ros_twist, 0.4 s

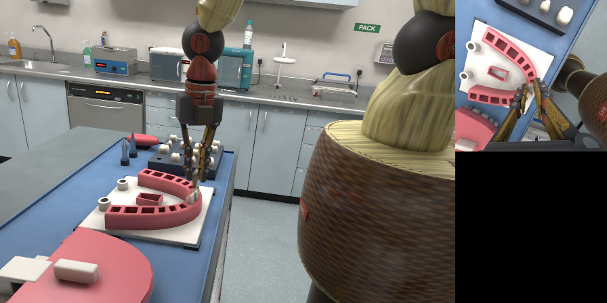R 459 -28 105, 0 0 -100, -94 -35 0, 16. Base. Camera 415 565 404, -4 -92 -38, -100 0 10

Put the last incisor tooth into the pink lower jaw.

twist: {linear: {x: -0.004, y: -0.005, z: -0.031}, angular: {x: 0.00, y: 0.00, z: 0.00}}
gripper: {position: 0.000}
cmd_vel: {linear: {x: 0.000, y: 0.000}, angular: {z: 0.000}}
